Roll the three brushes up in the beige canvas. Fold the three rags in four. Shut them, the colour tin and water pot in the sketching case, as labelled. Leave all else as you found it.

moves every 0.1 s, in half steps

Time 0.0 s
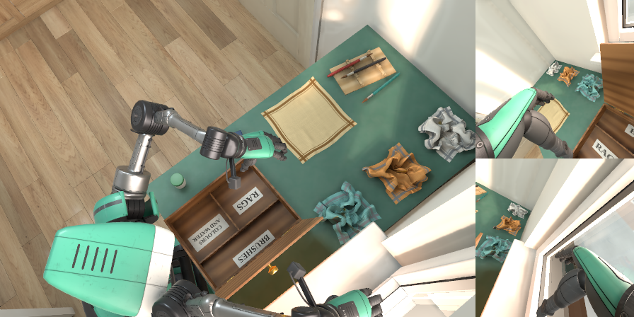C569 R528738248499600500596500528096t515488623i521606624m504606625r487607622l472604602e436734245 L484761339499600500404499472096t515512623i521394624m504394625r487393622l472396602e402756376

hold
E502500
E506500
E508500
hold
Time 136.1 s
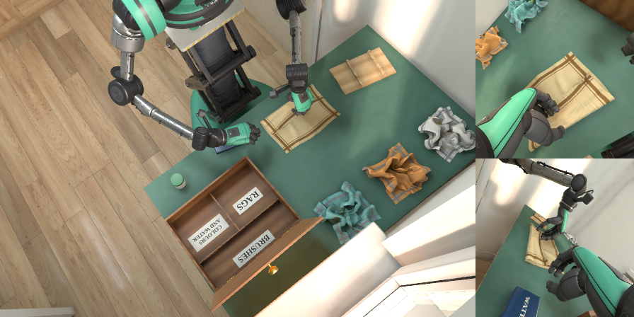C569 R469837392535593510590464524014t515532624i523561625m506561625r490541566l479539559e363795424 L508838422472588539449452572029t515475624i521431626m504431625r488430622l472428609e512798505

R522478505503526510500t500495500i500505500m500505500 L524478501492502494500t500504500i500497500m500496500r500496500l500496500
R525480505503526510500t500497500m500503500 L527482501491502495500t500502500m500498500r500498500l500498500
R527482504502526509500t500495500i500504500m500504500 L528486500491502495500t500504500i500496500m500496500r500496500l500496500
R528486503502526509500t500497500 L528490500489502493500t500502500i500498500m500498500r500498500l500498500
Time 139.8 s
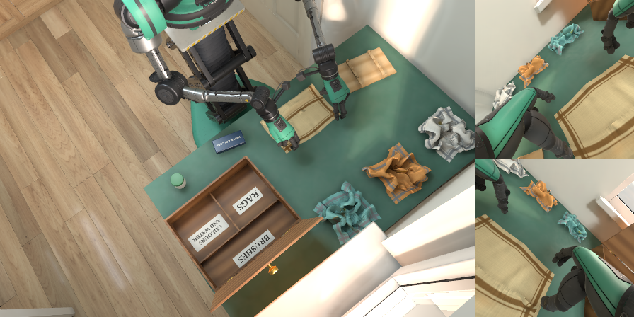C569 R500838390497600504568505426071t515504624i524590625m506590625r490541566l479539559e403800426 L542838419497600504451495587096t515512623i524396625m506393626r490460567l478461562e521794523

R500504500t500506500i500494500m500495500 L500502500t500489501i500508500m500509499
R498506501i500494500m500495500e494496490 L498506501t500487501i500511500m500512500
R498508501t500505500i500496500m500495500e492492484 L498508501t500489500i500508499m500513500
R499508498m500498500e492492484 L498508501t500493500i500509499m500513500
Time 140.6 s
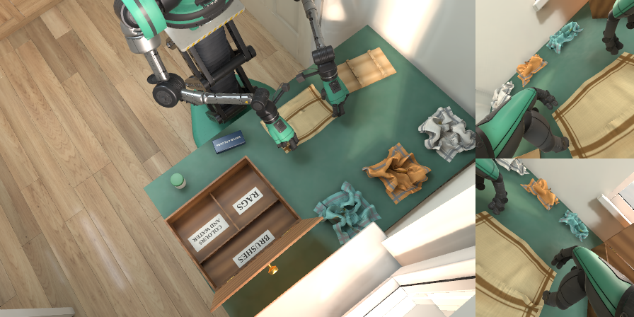C569 R500841390497600504567505426054t515513624i524582625m506583625r490540565l479539559e401798423 L542841419497600504451495587064t515494624i523416625m506415625r490460566l479461560e520795523

R500508503499500498500 L501508502499500498500t500495500
R498508501 L500508500i500502500
R498508501 L498508501t500494500i500503500m500503500r500499498l500500498
R500508500 L498508501t500499500i501500500m500501500r500499500l500500499
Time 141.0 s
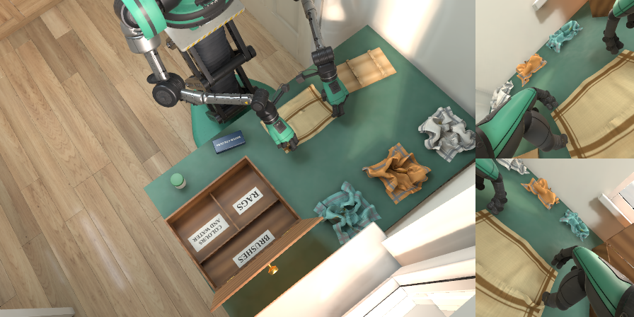C569 R500843390498600503567504426056t515511624i524582625m506583625r490540566l479539560e401799423 L542843419498600503451496587056t515489624i523419625m506418625r490460566l479461560e520795524

R500508503 L498508501t500499500i500499500
R500508503 L498508501m500499500r500500501l500500501
R500508503 L498508501
R500508500 L498508501
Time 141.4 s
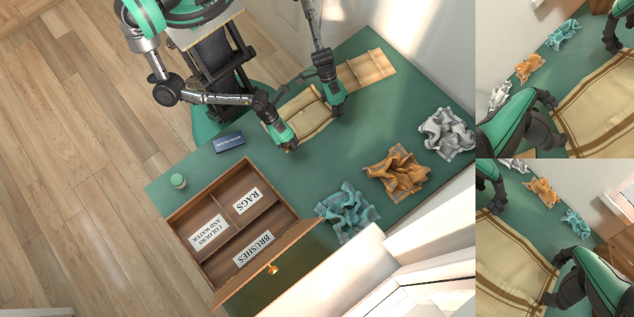C569 R500845390498600503568504426056t515511624i524582625m506583625r490540566l479539560e401799424 L542844420498600503451496587055t515488624i524418625m506418625r490460566l478461559e519796524

R500510500 L498508501
R500510500 L500510500
R500510500 L500510500
R500508500 L500510500
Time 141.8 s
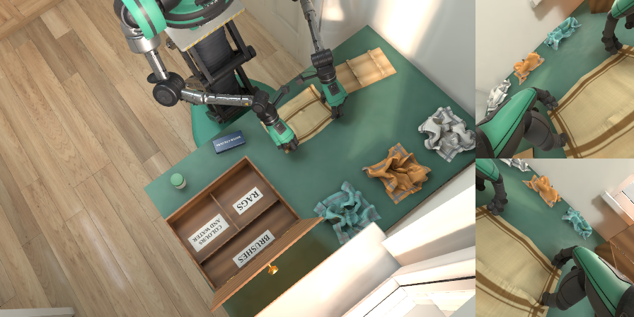C569 R500847390498600503567504426056t515511624i524582625m506583625r490540566l479539560e401799424 L542846420497600503451496587055t515488624i523418625m506418625r490460566l478461560e519796524

R500506500
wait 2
Lm500499500
Rt500502500i500498500m500498500 Lt500499500m500500501
R498500501t500505500r500500499l500500499 L500500503t500495500i500502500m500502500r500500499l501499499
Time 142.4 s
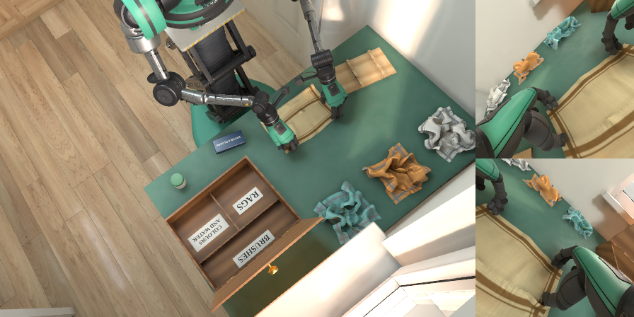C569 R500848390498600503567504426054t515512624i524581625m506582625r490540566l479539560e401799425 L542847420498600503451496587055t515488624i523418625m506418625r490460566l478461560e519796524

R497500503t500502500m500498500r499500500l500500499 L498500504t500498500r500501500l501500500
R495500504t500502500i500499500 L498502504t500498500r500501500
Rt500504500i500497500m500497500r500500498l500500499 L498502504t500496500i500503500m500503500r500500498l500500498
R497500503t500503500i500496500m500496500r501500500l500500501 L497500505t500497500i500504500m500505500r500499500l500499500
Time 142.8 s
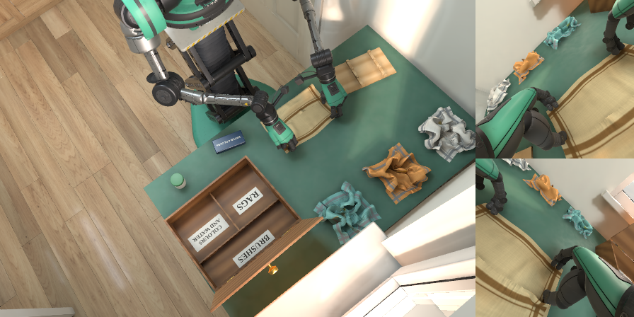C569 R500848391498600503567504426048t515516624i524579625m506579625r490540565l478539559e400800425 L541847421498600503451496587049t515484624i523421625m506420625r490460565l479461559e519796525

R497500505t500504500i500498500m500498500l501500500 L497500505500500500500t500497500i500502500m500502500
R497500505t500501500i500499500m500498500r500500501l501500501 L497502505t500499500i500501500m500502500l500500501
R497498505t500501500 Lt500496500i500504500m500505500r500500501
R495500504t500504499i500497500m500497499r499500498l500500498 L497500505m500505500
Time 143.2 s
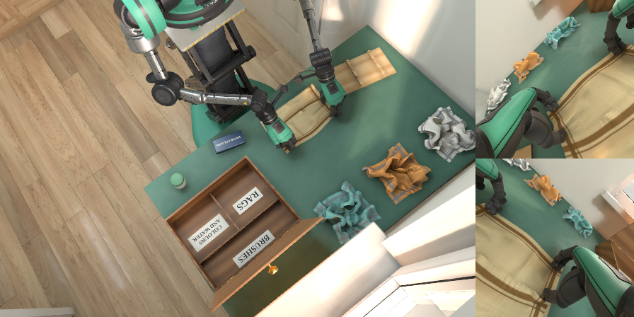C569 R499848392498600503567504426044t515518624i524577625m506577625r490540566l479539560e400800425 L541847421498600503451497587043t515481624i523424625m506423625r490459566l479461559e519796526

R495500504t500504500i500496500m500495500r500500501l499500500 L497500505t500496500i500505500
Rt500504500i500496500r500500501l500500501 L497502505t500497500i500504500m500505500
R498500504i500496500m500496500l500500501 L497502503t500499500i500501500m500501500
Rt500502500i500499500m500499500r500500499 L497500503t500495499i500502500m500503499r500500498l500500498
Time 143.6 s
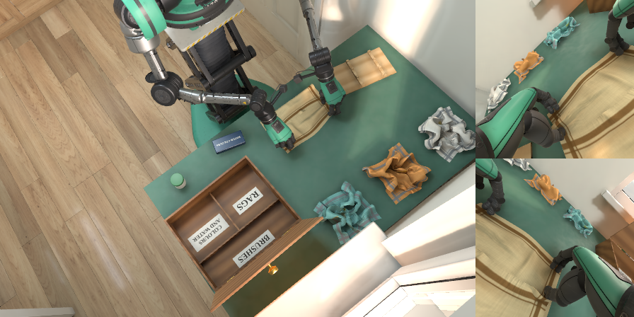C569 R498848393498600503567504426034t515522624i524572625m506572625r490540566l478539560e399800425 L540847422498600503451497587036t515478624i523427625m506426625r490460566l479461559e518796527

Rt500504500i500498500m500498500r500500497l501500498 Lt500495499i500503500m500503499r500500497
R500498500t500499500i500500501m501500500r499500500l501500500 Ll501500497
Rt500504500i500497500m500497500r500500499l500500499 Lt500497500m500502500r500500497
Rt500499500i500499500m500499500r500500502l500500501 Lt500498500i500503499m500502500r500500497l501499498
Lt500498500l500500498
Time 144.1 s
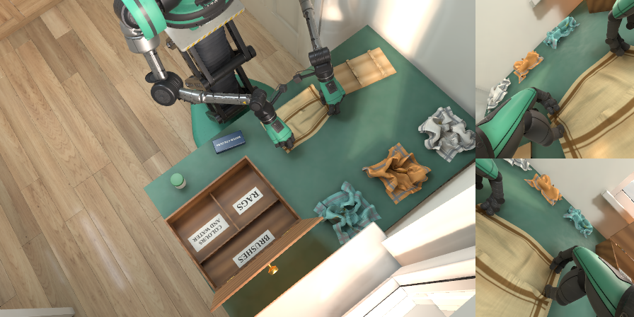C569 R498848393498600503567504426030t515525624i524570625m506570625r490540565l479539559e399800426 L540847422498600503451496587028t516472624i524429625m506430624r490460562l479460556e518796527

Rm500501500 Li500503500m500502500r500499498l500499498
L500500500m500501500
Lt500501500
Lr500500501l500500501
R500498500 Lt500499500i500502500m500501500
R500494500 L502502499t500496499i500503499m500502500r499500500
R500492500t500496500i500504500m500504500 Lt500495499r499499498l500500499
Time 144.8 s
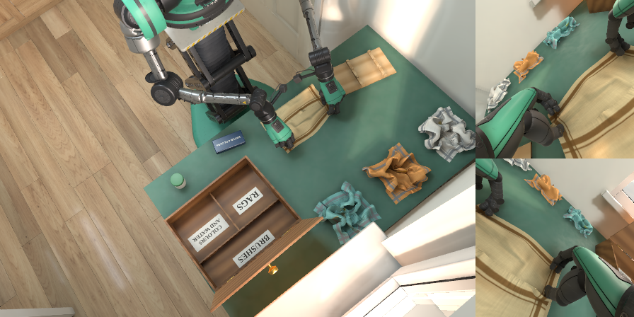C569 R498848393498600503567504426032t515523624i524570625m506570625r490540566l479539560e399800425 L540847422498600503451496587025t516472624i524431625m506432624r490459561l478460555e518796527

R503494497t500490500i500510500m500510500 L502500496i500503499m500502500l500500498
R503498495t500489500i500511500m500511500 L502500496r500499498l500499498
R505500493 L503500495r500499498
R505500496 Lt500499500i500502500m500501500
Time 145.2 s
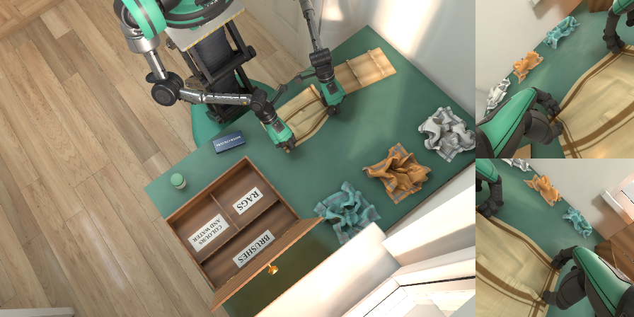C569 R499847392498600503567504426053t515513624i524581625m506581625r490540566l479539560e399800425 L541847421498600503451496587018t516468623i524434624m506434624r490458559l478459553e518796526

R505500496t500498500 L502500496l501500499
R503500495 L502500496t500498500m500501500
R505500493 L503500495i500501500m500501500
R506500495 L503500495m500501500
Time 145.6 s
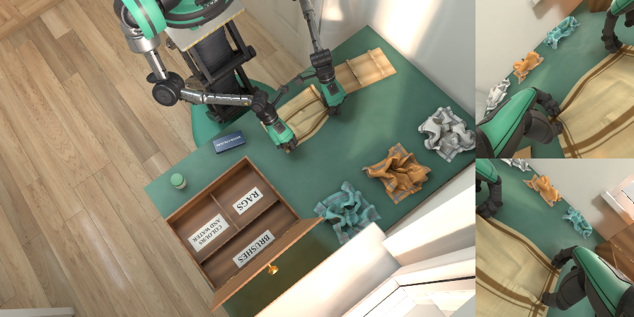C569 R500847391498600504567504426055t515511624i524582625m506582625r490540566l479539560e401799425 L541847421498600503451496587015t516466623i524436624m506435624r490458558l479459552e519796525

R503502497 L502500496t500499500m500501500
R499504498 L502500496t500498500i500501500m500501500
R497506500 Lm500501500
R500506500 Lm500501500
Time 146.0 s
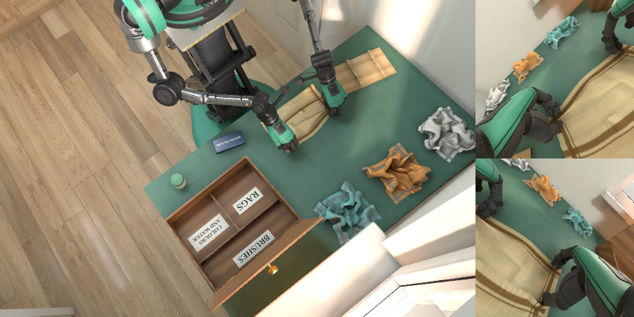C569 R500848390498600503567504426055t515511624i524582625m506582625r490540566l479539560e401799425 L542848420498600503451496587012t516464623i523438624m506437624r490458558l479459552e519796524

Lm500501500
Lt500499500i500500501
Lm500501500
Li500501500
Rt500502500i500499500 Lt499498500i500501500m500502500
R498500501t500507500i500497500m500498500r500500498l500500499
R497500503t500504500m500497500r500500499l501500500
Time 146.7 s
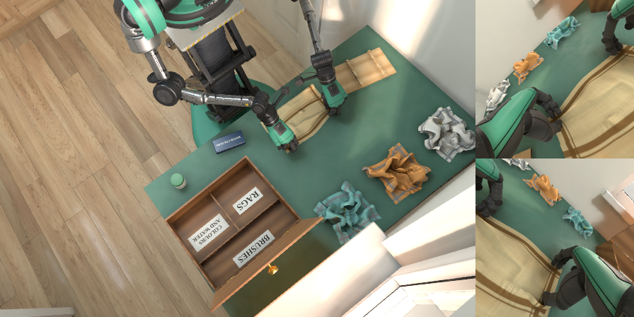C569 R500848390498600503567504426054t515512624i524581625m506582625r490540566l479539560e401799425 L542848420498600503451496587008t516463623i523439625m506439624r490458558l479459552e519796524

R495502504t500503500i500498500m500498500 Lt500498500i500502500m500501500
R495502504t500499500m500500501r500500501l500500501 Lm500501500
R497500505m500499500
R497502505t500504500i500498500m500497500r500500499l500500499 Lt500499500i500502500m500502500
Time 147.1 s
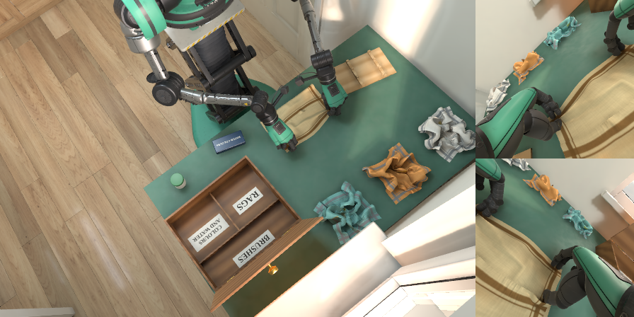C569 R500848391498600503567503426050t515516624i524580625m506581625r490540566l479539560e400800425 L542847420498600503451496587005t516461623i523440625m506441624r490458558l479459552e519796524

R497502505t500503500i500497500r500500501l501500500 Lt500499500i500502500
R495502504t500504500i500495500m500495500r500500501
R495502504t500504500i500495500m500495500r500500501 Lt500498499i500503499m500501500
R495502504500500500500i500495500m500495500 Lm500501500
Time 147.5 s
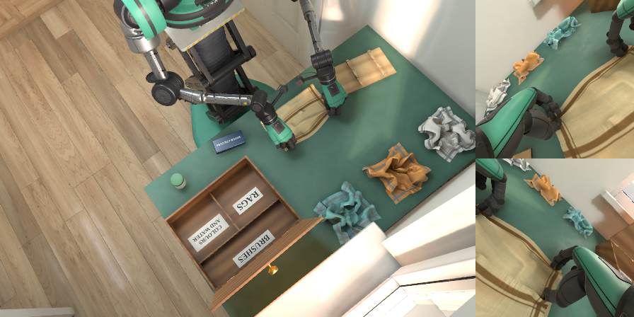C569 R499848392498600503567503426042t515519624i524576625m506578625r490540566l479539560e399800425 L542847420498600503451496587003t516460623i524441625m506442624r490458558l479459552e519796524

R497502505t500503500i500495500m500495500
R497502505t500503500i500496500m500495500
Rm500495500
Rt500501500m500499500
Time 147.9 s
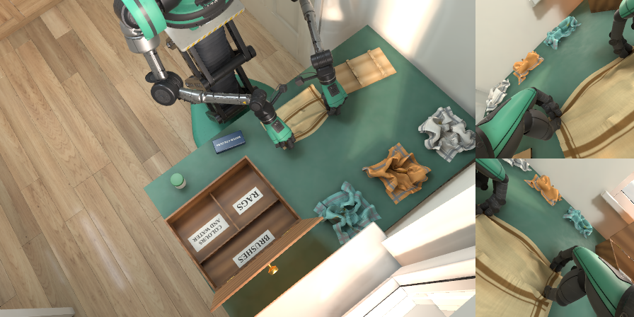C569 R498848393499600503567503426035t515523624i524572626m506574625r490540566l479539560e399800426 L542848420498600503451496587000t516458622i524442624m506443624r490458558l479459552e519796524

Rt500505499i500496499m500497499r500500498l500500498
Rt499500500i500499500m500497500r500500499l499500500
Rt500503500i500497500m500497500 Lt500497500i499503500m500502500r500500499
R500500500t500500501r500500501l500500501 Lt500496499i499503499m500502499l500500499
Rt500503500i500496500m500495500 Li499503499m500502499
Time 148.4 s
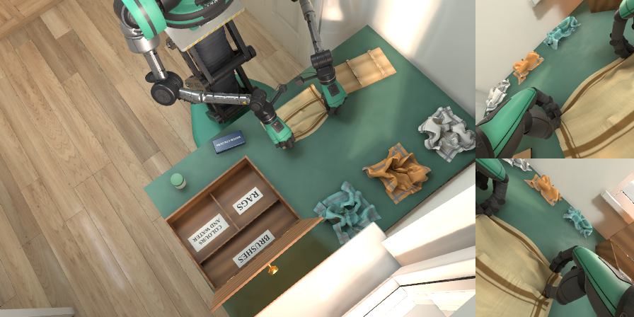C569 R498848393499600503567503426030t515526624i524570626m506572625r490540566l478539560e399800426 L542848420498600503451496587000t516456622i523444624m506445624r490458557l478459552e519796524

R502500499t500502500m500495500 Lt500496499i500503499m500502499r500499499
R503500497t500503500i500494500m500495500 Li500502500
Rt500501500i500498500m500499500 L500498500r500499499
R500500497t500505499i500497499m500497499r500500499l500500499 Lm500502500
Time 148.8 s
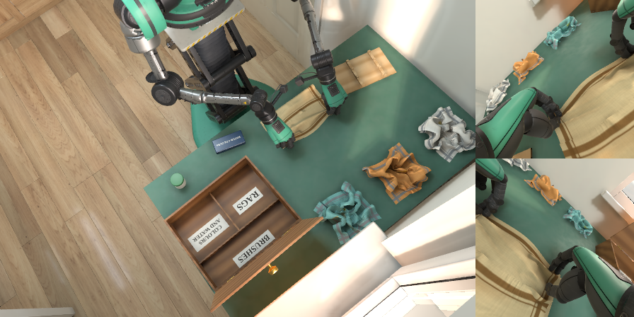C569 R499848392498600503567503426024t515528624i524566626m506568625r490540566l479539560e399800426 L542848420498600503451496587000t516455622i523445624m506445623r490457556l478459551e519796524

R500500497t500502500i500496500m500496500r500501500l501500500 Li499503499
R502500496i500497499m500498499 Lt501497499l500499500
R503500497t500498500i500499500m500500501r500500501 Lm500502499
R503500497t500504500i500495500m500496500 Lt501496499
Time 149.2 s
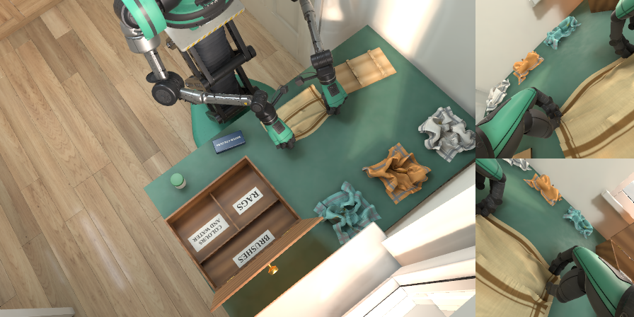C569 R499848392498600503567503426019t515530624i524563625m506565625r490541566l479539560e400800425 L542847420498600503451496587000t516455622i523446624m506446624r490457556l478458551e519796524

Ri500496500
R502498499t500504500i500496500m500495500
Rt499500500m500499500
Rt500504499i499496499m500498499r500500499l500500499 Li500503499
R500500500t501509497i499495498m500496498r500500497l500500498
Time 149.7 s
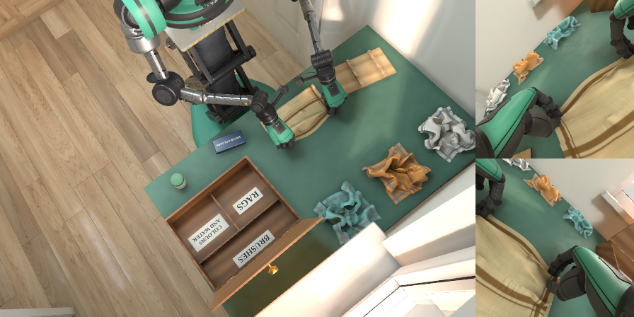C569 R499848391498600503567503426011t515533624i524559625m506560625r490540566l479539560e400800425 L542847420498600503451496587000t516455622i523446624m506446623r490457556l478458551e519796524

Rt501511497i499495498m500495498l500500497
Rr500500497
Rt500504499i500498500r500500497l501500497
Rr500500497
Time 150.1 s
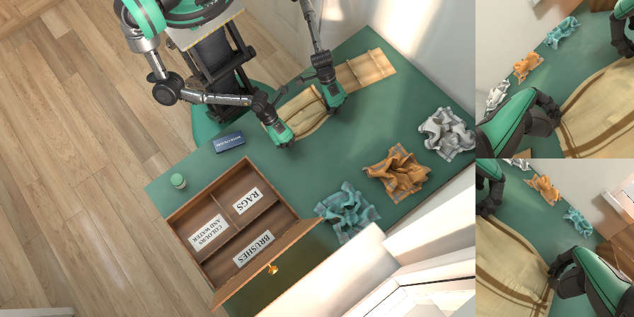C569 R500848391498600503567503426000t516541622i523555624m506556623r490540563l479539556e400800425 L542847420498600503451496587000t516455622i523446624m506446623r490457556l478458551e519796524

Rt500504499i500497500m500498500r500500497l501501498
Ri499496499r500500497l500500498
Rt500505498l500500498
Ri499496499m499497499r500501497l500500498
Rl500501498
Rr499501498
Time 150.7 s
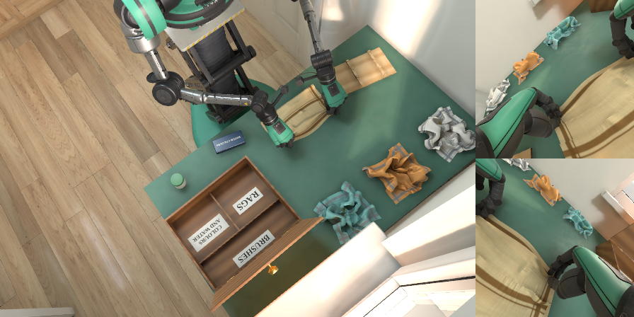C569 R500848391498600503567503426000t515541622i523554625m506555624r491540558l479539553e400800425 L542847420498600503451496587000t516455622i523446624m506446623r490457556l478458551e519796524

Rt501506498r499501499l500501499
R500496500l500501499 L498496501
R498488501r500502499 L498488504
R497480503l500501499 L498482504
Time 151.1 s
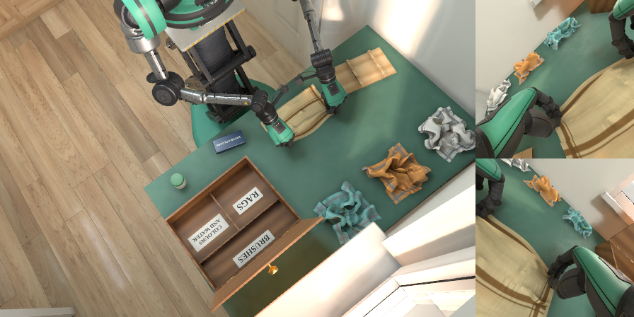C569 R500847391498600503567503426000t515541622i523554625m506554624r490542557l479541551e400800425 L541847420498600503451496587000t516455622i523446624m506446623r490457556l478458551e519796524

R497478503 L498480504
R498480504 L495478504
R500480503 L495478504
R498484501 L497484503t499505502i500498501m500498502r500503507l501503506
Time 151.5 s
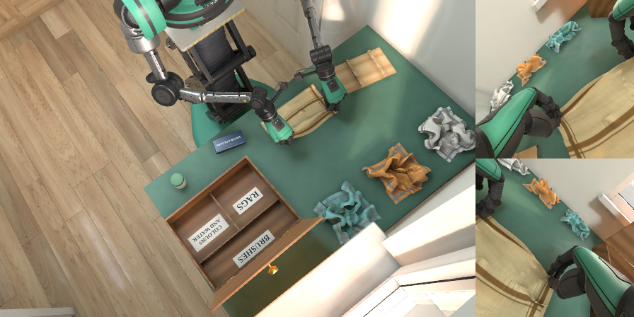C569 R499843392498600503567503426000t516541622i523554625m506554624r490543556l478542551e400800425 L541842421498600503451496587000t516455622i523446624m506446624r490457556l478458551e519795525

R498490501 L500492503t499502502i500502501m500502502r500503510l501503509
hold
Li500504500m500504500
Lt500498499i500501499m500502499l500500501
Lt500499499i500499500m500500499
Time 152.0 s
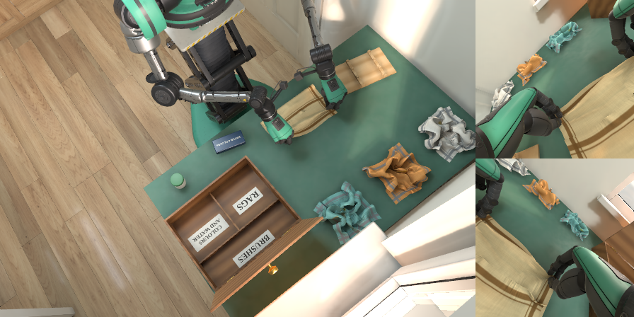C569 R499842392498600503567503426000t516541622i523554625m506554624r490543556l478542551e399800425 L541841421498600503451496587000t515458624i524448625m506448626r490460566l479461560e520795526

L500502497t500507500i501492501m500493500
L500506497t500517501i501488501m500483501
L502508499499500498500t500520501i500487500m500485500
L502508499i499487500m500487500
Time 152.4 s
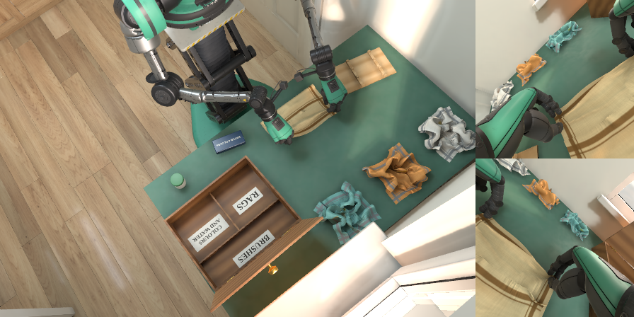C569 R499842392498600503567503426000t516541622i523554625m506554624r490543556l478542551e399800425 L541842421498600503451496587015t515468625i524439626m507437626r490460566l478461560e519795525

L502506499
L502506499i500495500
L502506499499500498500
L500506497
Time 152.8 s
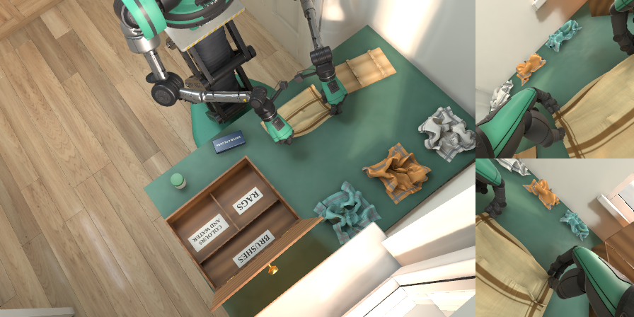C569 R499842392498600503567503426000t516541622i523554625m506554624r490543556l478542551e399800425 L541844420499600502451497587035t515478625i524428626m507428626r490460566l478461560e519796525

L500506497497500500500
L502508499
L501512502
L500512500
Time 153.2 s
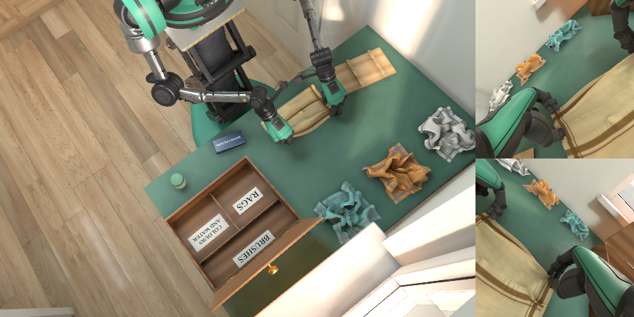C569 R499842392498600503568503426000t516541622i523554625m506554624r490543556l478542551e399800425 L542846420499600501451498587035t515479625i524428626m507428626r490460566l478461560e519796525

L500512500
L500508500
hold
L498502501
Lt500498500i500502500m500502500
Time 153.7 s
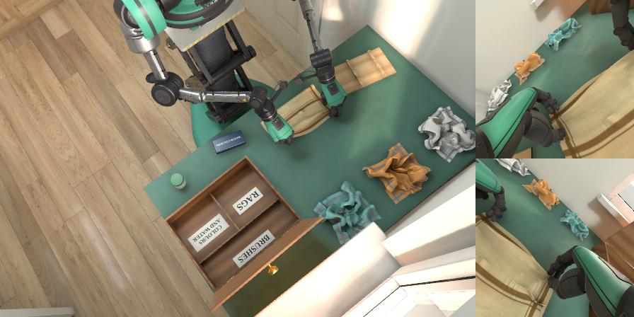C569 R499842392498600503568503426000t516541622i523554625m506554624r490543556l478542551e399800425 L542847420499600501451499587035t515479625i524428626m507428626r490460566l478461560e518796525

Li500503500
L498502501t500496500i500504500m500503500
Lt500495499i500503499m500502499
L498502504t501491498i499505499m500504499r500500498l501500498
L498502504t500499500i500502500m500501500r500500501l501500500
